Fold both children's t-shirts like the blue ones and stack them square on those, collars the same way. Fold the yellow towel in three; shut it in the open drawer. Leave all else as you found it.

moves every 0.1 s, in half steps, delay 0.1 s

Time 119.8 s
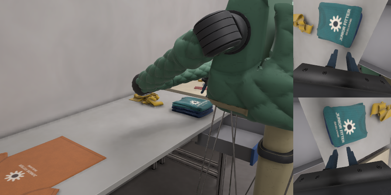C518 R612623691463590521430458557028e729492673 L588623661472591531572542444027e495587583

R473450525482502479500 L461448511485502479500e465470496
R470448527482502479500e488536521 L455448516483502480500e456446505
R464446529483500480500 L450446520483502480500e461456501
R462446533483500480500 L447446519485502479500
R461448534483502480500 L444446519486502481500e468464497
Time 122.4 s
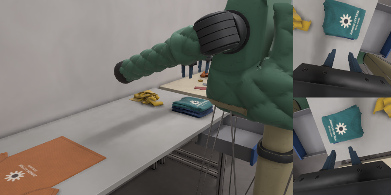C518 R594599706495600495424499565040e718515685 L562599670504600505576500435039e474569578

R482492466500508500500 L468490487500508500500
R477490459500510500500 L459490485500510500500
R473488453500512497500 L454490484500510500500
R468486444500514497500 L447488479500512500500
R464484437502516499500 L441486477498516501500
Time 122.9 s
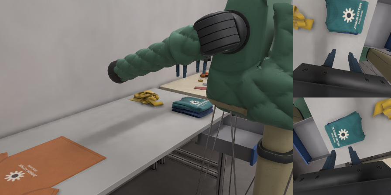C518 R588597695496600496431500572040e715521687 L551597667504600505570500428039e468567572

R459484431502516499500 L433484477500516503500
R455484426499518498500 L427484475500518503500
R453484423499520498500 L424486471498518501500
R452484421500520497500 L421486471498518501500
R450484422502518499500 L421484471500520503500
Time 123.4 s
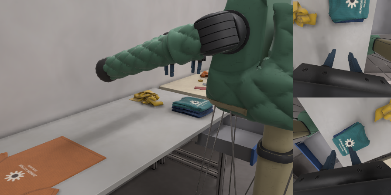C518 R576594676496600497445501583040e704538692 L532594661504600503557501418039e456563561

R452486421502520499500 L423484470500520503500
R452486421500520497500 L425486469500518500500
R449486421500520497500 L423486470500518500500
R447486422500520497500e392570515 L422486468498520501500
R446488423500520497500e392534522 L422488468500520503500
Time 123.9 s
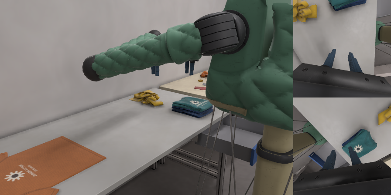C518 R562590656498600498462500592040e681561697 L510591653503600502541501409039e445558547

R448488426502520499500e397496529 L423488470500518503500
R447488425502520499500e392478532 L422486468500518503500
R447488425499518498500e393468530 L426490467498520501500
R445488426499518498500e389466525 L426490467498520501500
R445490426500520500500e385470516 L423490467500518503500
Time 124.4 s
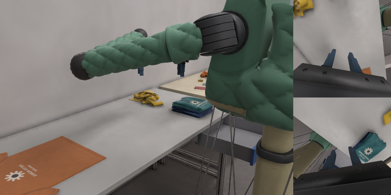C518 R547588636499600500479500598040e651561704 L488589645502600501522500403039e436553533

R447494428499520498500e389478508 L425492466500518503500
R445492429499520498500e386468504 L425492466500518500500
R443492430500518500500e389482495 L428494466500518500500
R441494427500518500500e384484488 L424494464501520502500
R444494427500518500500e393480487 L425494466501518502500
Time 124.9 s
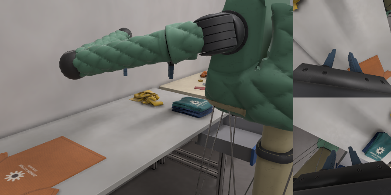C518 R531587616501600500498500600040e618554706 L467587637501600500505500400039e430548518

R442494428500518500500e393490477 L424494464500518500500
R441494427498518501500e397502469 L425494463500518500500
R441494430498516501500e401476471 L427494465500518500500
R442494431500516500500e402472468 L427494465501518502500
R440494432501518502500e406492460 L427494465501518502500
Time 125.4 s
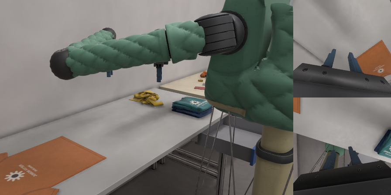C518 R514586597501600500515500599040e587548700 L446587627501600500487500401039e426545504

R441496430500518503500 L427496465498518501500
R441494434498518501500 L429494465498518501500e495486474
R441496434500518500500 L429494465500518500500
R442496436500518500500 L429494465501518502500
R441496434498518501500 L429496465501518502500
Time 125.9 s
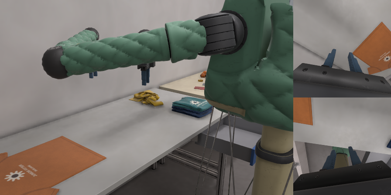C518 R497586578501600500532499595040e562548686 L425586617501600500470500405039e424541492

R441494437500516503500e430480449 L429494465500518500500
R440496435501516502500e428452453 L428494463500518500500
R438494436501518502500e432470446 L428494463501518502500
R441494437498518501500e440496440 L431496464501518502500
R443496440498516501500 L435496466498518501500
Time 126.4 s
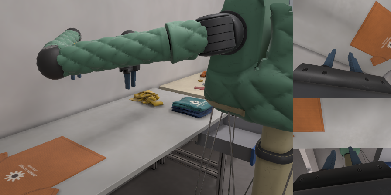C518 R479585560501600501548499588040e541542671 L404586607501600501453501411039e424539482

R445496446500516503500 L439494468498516501500
R452496451500514503500 L447494472501514502500
R456496458498512501500 L451496474501514502500
R463496463498510501500 L459496475500512500500e500498503
R468496467501510502500 L465496479500510500500e499496506
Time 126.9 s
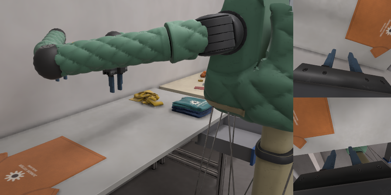C518 R464585547501600500559499581040e528543655 L387586599501600500441501419039e424537477

R473496473501508502500 L471496484500508503500
R480496480498506501500 L478496487500506503500
R488496487498504501500 L486496491500504500500
R493496490 L494496495
R498496494500502500500 L499496498
